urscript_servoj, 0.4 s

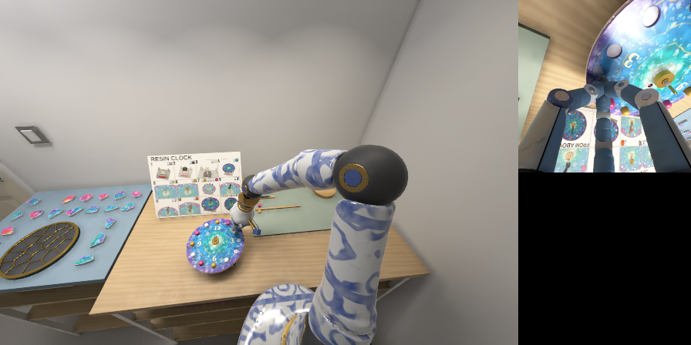R joints 28 24 55 122 -10 33 -61, 426 193 93, 8 29 -95, -4 96 29, 0, tips 0 -8 147, 6 3 145, -8 2 146. Torso joints 529. Base. Camera 22 141 705, 77 -8 -63, -10 -99 0
servoj([0.4830, 0.4137, 0.9541, 2.1340, -0.1685, 0.5703, -1.0640])
rq_move(255)
set_thumb([0.000, -0.008, 0.147])
set_index([0.006, 0.003, 0.145])
set_middle([-0.008, 0.002, 0.146])
set_torso([0.529])
set_base([0.000, 0.000, 0.0000])

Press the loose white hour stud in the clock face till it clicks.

servoj([0.4913, 0.4464, 0.9603, 2.0882, -0.1556, 0.6494, -1.0799])
set_thumb([0.000, -0.001, 0.143])
set_index([-0.003, -0.002, 0.142])
set_middle([0.002, -0.001, 0.142])
set_torso([0.528])
